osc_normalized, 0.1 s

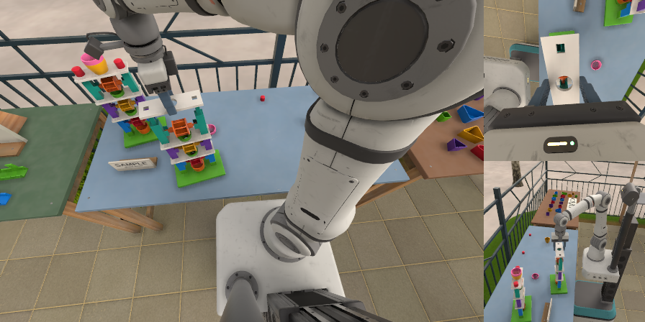R 363 302 371, 0 -1 -100, 97 23 0, 55. Base. Camera -11 145 704, 49 -4 -87, -8 -100 0

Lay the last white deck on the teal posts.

[-0.007, -0.003, -0.035, 0.000, 0.000, 0.000, 0.15, 0.000, 0.000, 0.000]
